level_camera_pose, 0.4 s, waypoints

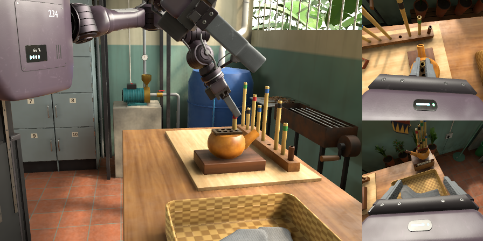R 85 30 445, 76 65 -6, -8 -1 -100, 110. L 177 245 1039, 57 82 -3, -6 0 -100, 13. Base. Camera 431, 0 26 97, 100 -1 0
R521507361576565494492499400110 L544561510557582497494500400013 B500500500

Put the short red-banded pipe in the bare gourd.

R521508361576565494492499400110 L544561510557582497495500400028
